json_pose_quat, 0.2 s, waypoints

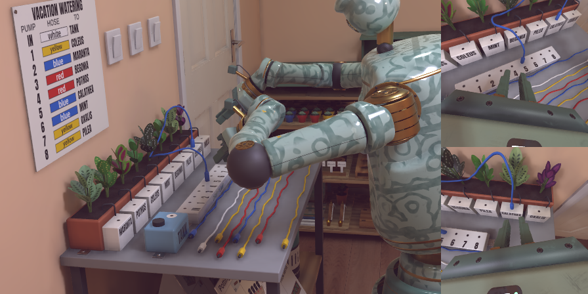R 624 -268 148, 75 8 -65, 27 -95 19, 19. L 540 35 122, 66 -36 -66, -56 -82 -12, 20. Base. Camera 106 1557 632, 26 -92 -29, -96 -26 -6
{"right": {"position": [0.624, -0.268, 0.148], "rotation": [0.029, 0.895, 0.162, 0.415], "gripper": 0.019}, "left": {"position": [0.540, 0.035, 0.122], "rotation": [0.068, 0.862, -0.296, 0.406], "gripper": 0.020}, "base": [0.000, 0.000, 0.000]}

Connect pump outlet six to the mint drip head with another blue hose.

{"right": {"position": [0.614, -0.279, 0.142], "rotation": [0.063, 0.906, 0.251, 0.335]}, "left": {"position": [0.542, 0.057, 0.120], "rotation": [0.029, 0.870, -0.366, 0.329]}}
